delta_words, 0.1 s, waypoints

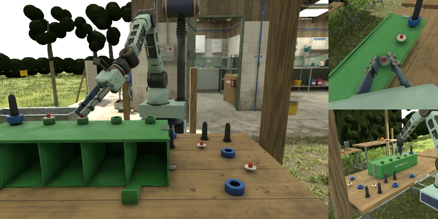R -286 161 741, -52 64 -57, -73 1 68, 30. Base. Camera 350, 0 21 98, 100 1 0

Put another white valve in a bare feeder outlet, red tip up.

R right 136 up 28 near 1 ccw 10 open 4
